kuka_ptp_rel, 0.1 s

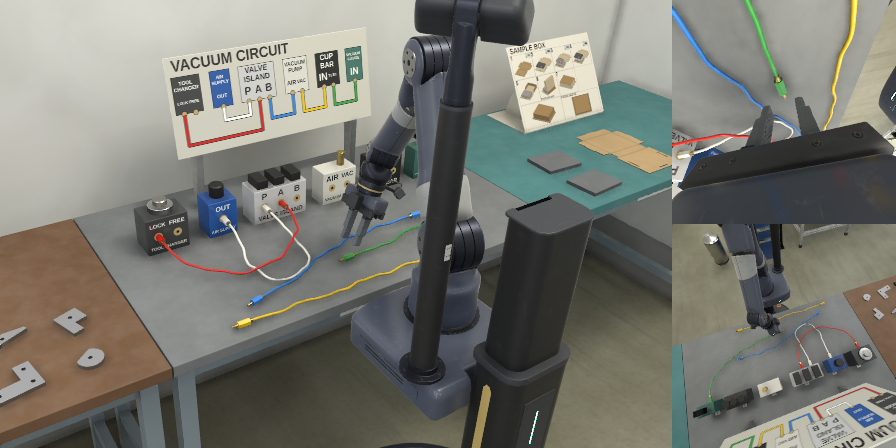R joints 13 31 111 29 49 -129, 390 7 926, -3 38 -92, -100 -8 0, 34. Torso joints 533. Base. Camera -819 902 1867, 70 -49 -52, -56 -83 4

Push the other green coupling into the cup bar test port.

PTP_REL {A1 -0.03, A2 0.75, A3 0.05, A4 0.34, A5 -0.69, A6 -0.49}
GRIP(22.6)
